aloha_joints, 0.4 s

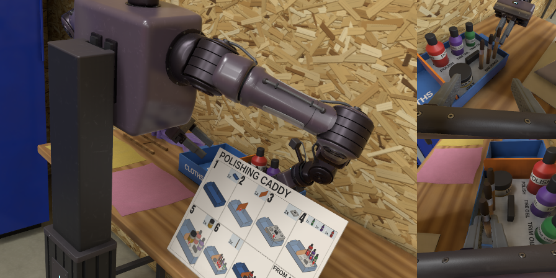R joints 59 61 -94 95 -36 33 29, 413 -137 116, -8 82 -57, 100 8 -1, 13. L joints 65 69 -125 136 15 -20 -132, 333 46 180, 46 -70 -55, -83 -55 0, 80. Torso joints 882. Base. Camera -707 -1033 846, 64 66 -39, 74 -67 8
[1.137, 1.203, -2.177, 2.368, 0.258, -0.341, -2.296, 0.72, 1.027, 1.072, -1.641, 1.657, -0.620, 0.581, 0.501, 0.12, 0.882, 0.000, 0.000, 0.000]

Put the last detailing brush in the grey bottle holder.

[1.137, 1.202, -2.177, 2.368, 0.258, -0.340, -2.295, 0.72, 1.014, 1.056, -1.646, 1.633, -0.611, 0.584, 0.489, 0.05, 0.882, 0.000, 0.000, 0.000]
